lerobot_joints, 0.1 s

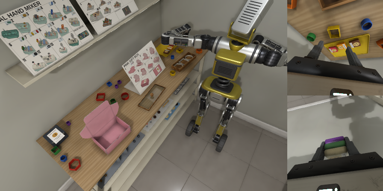R joints 62 35 -70 132 50 -106 83, 379 -100 142, 41 0 -91, 0 100 0, 56. L joints 88 112 -96 124 64 -74 70, 294 530 139, 25 32 -91, -80 60 -1, 70. Torso joints 461. Base. Camera -1156 -149 1133, 50 44 -74, 57 -81 -10
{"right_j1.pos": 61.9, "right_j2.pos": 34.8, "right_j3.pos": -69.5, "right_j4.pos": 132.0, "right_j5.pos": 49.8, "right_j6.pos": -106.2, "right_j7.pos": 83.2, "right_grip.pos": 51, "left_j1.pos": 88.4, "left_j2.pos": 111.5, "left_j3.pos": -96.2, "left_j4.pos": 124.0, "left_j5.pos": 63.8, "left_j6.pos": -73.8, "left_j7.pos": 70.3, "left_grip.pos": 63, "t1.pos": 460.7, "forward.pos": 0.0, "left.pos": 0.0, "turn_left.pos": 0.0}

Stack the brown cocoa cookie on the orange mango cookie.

{"right_j1.pos": 62.0, "right_j2.pos": 34.7, "right_j3.pos": -69.4, "right_j4.pos": 132.1, "right_j5.pos": 49.9, "right_j6.pos": -106.3, "right_j7.pos": 83.1, "right_grip.pos": 43, "left_j1.pos": 88.3, "left_j2.pos": 111.3, "left_j3.pos": -97.1, "left_j4.pos": 120.4, "left_j5.pos": 62.9, "left_j6.pos": -75.3, "left_j7.pos": 76.6, "left_grip.pos": 63, "t1.pos": 460.3, "forward.pos": -0.1, "left.pos": 0.0, "turn_left.pos": 0.0}
